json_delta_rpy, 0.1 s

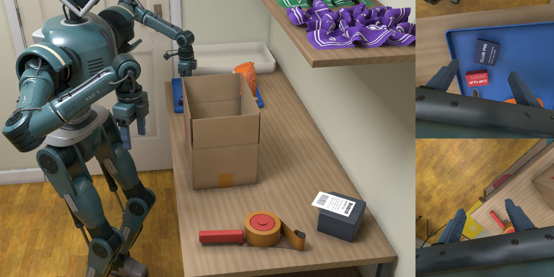R 410 -312 1128, 1 0 -100, -1 100 0, 70. L 192 485 903, -1 0 -100, -19 98 0, 88. Base. Camera 1046 -1283 1828, -34 78 -53, 92 39 -1

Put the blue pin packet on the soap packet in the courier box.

{"left": {"position": {"x": -1.1, "y": 0.8, "z": -0.2}}}
